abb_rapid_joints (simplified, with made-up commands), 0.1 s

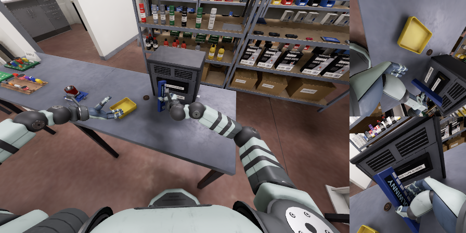R joints 63 20 116 102 35 67 6, 608 45 134, 57 76 -32, 71 -64 -28, 38, tips 13 14 104, 17 65 105, 3 65 105, -10 63 102. L joints 115 81 60 105 26 -29 75, 533 275 158, 57 -81 13, -7 11 99, 81, tips 12 10 103, 18 -89 104, 3 -90 105, -11 -90 102. Torso joints 695. Base. Camera 130 -1 571, 61 -2 -79, -4 -100 0
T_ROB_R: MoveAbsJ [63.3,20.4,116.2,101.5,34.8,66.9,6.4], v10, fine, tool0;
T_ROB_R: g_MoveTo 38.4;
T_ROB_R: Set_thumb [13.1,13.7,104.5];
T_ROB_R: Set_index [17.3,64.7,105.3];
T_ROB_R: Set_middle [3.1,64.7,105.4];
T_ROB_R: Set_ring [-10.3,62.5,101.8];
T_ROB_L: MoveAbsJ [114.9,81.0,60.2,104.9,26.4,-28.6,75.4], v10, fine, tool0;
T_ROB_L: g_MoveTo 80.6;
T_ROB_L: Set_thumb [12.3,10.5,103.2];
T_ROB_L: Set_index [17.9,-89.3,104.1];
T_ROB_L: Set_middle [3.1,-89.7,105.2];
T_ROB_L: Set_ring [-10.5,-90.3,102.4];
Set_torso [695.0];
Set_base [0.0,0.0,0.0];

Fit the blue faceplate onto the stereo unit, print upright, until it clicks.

T_ROB_R: MoveAbsJ [62.2,18.6,113.3,101.1,24.9,73.0,12.7], v150, fine, tool0;
T_ROB_R: g_MoveTo 23.6;
T_ROB_R: Set_thumb [15.5,52.7,89.5];
T_ROB_R: Set_index [16.9,41.5,98.4];
T_ROB_R: Set_middle [3.6,50.8,101.4];
T_ROB_R: Set_ring [-9.8,58.5,101.0];
T_ROB_L: Set_thumb [12.4,9.7,103.2];
T_ROB_L: Set_index [17.9,-89.4,104.6];
T_ROB_L: Set_middle [3.2,-89.1,105.1];
T_ROB_L: Set_ring [-10.5,-90.3,102.5];
Set_base [0.1,0.0,0.0];
